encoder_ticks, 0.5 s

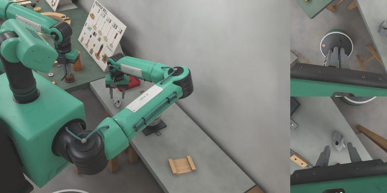R joints 101 11 -107 99 -81 74 -137, 517 45 937, 0 1 -100, -67 75 1, 46. L joints 132 55 -111 138 -64 83 103, 363 213 1087, -1 0 -100, 44 -90 -1, 4. Torso joints 616. Base. Camera -237 -661 1855, 61 43 -66, 61 -79 5
3199,2178,831,3172,1127,2885,485,46,3548,2669,782,3613,1323,2994,3219,4,616,0,0,2048

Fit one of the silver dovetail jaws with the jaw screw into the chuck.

3179,2174,818,3166,1108,2872,482,46,3548,2669,782,3613,1323,2994,3218,0,615,0,0,2048
